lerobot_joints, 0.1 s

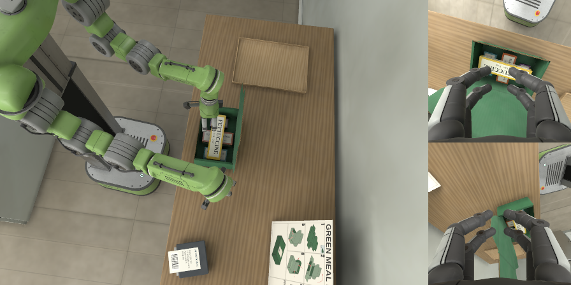R joints 10 32 60 21 77 -148 -109, 636 -232 1048, 4 26 -97, -97 24 3, 17, tips 18 -19 145, 18 15 144, -18 15 144, -18 -15 145. L joints -20 9 75 33 69 -149 12, 541 -4 1009, 0 -14 -99, -31 94 -14, 29, tips 18 22 146, 18 -22 146, -18 -22 147, -18 23 147. Torso joints 718. Base. Camera 655 -463 2089, -6 33 -94, 97 22 1
{"right_j1.pos": 10.2, "right_j2.pos": 32.5, "right_j3.pos": 60.0, "right_j4.pos": 20.7, "right_j5.pos": 76.7, "right_j6.pos": -148.2, "right_j7.pos": -109.3, "right_grip.pos": 14, "right_thumb_x.pos": 18.2, "right_thumb_y.pos": -18.6, "right_thumb_z.pos": 145.2, "right_index_x.pos": 18.4, "right_index_y.pos": 14.8, "right_index_z.pos": 144.5, "right_middle_x.pos": -18.4, "right_middle_y.pos": 15.1, "right_middle_z.pos": 144.4, "right_ring_x.pos": -18.4, "right_ring_y.pos": -15.1, "right_ring_z.pos": 144.6, "left_j1.pos": -19.9, "left_j2.pos": 8.6, "left_j3.pos": 75.0, "left_j4.pos": 33.0, "left_j5.pos": 69.2, "left_j6.pos": -149.0, "left_j7.pos": 12.4, "left_grip.pos": 23, "left_thumb_x.pos": 18.4, "left_thumb_y.pos": 22.5, "left_thumb_z.pos": 146.4, "left_index_x.pos": 18.4, "left_index_y.pos": -22.3, "left_index_z.pos": 146.4, "left_middle_x.pos": -18.4, "left_middle_y.pos": -22.3, "left_middle_z.pos": 146.5, "left_ring_x.pos": -18.4, "left_ring_y.pos": 22.8, "left_ring_z.pos": 146.5, "t1.pos": 718.4, "forward.pos": 0.0, "left.pos": 0.0, "turn_left.pos": 0.0}

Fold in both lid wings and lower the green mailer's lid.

{"right_j1.pos": 5.6, "right_j2.pos": 46.4, "right_j3.pos": 43.0, "right_j4.pos": 20.6, "right_j5.pos": 76.4, "right_j6.pos": -147.3, "right_j7.pos": -121.2, "right_grip.pos": 23, "right_thumb_x.pos": 18.2, "right_thumb_y.pos": -23.4, "right_thumb_z.pos": 146.6, "right_index_x.pos": 18.4, "right_index_y.pos": 22.7, "right_index_z.pos": 146.8, "right_middle_x.pos": -18.4, "right_middle_y.pos": 23.5, "right_middle_z.pos": 146.7, "right_ring_x.pos": -18.4, "right_ring_y.pos": -23.3, "right_ring_z.pos": 146.9, "left_j1.pos": -14.5, "left_j2.pos": 8.3, "left_j3.pos": 77.7, "left_j4.pos": 30.5, "left_j5.pos": 70.2, "left_j6.pos": -149.0, "left_j7.pos": -10.9, "left_grip.pos": 23, "left_thumb_x.pos": 18.4, "left_thumb_y.pos": 22.8, "left_thumb_z.pos": 146.4, "left_index_x.pos": 18.4, "left_index_y.pos": -22.7, "left_index_z.pos": 146.6, "left_middle_x.pos": -18.4, "left_middle_y.pos": -22.8, "left_middle_z.pos": 146.6, "left_ring_x.pos": -18.4, "left_ring_y.pos": 23.4, "left_ring_z.pos": 147.0, "t1.pos": 720.1, "forward.pos": 0.0, "left.pos": 0.0, "turn_left.pos": 0.0}
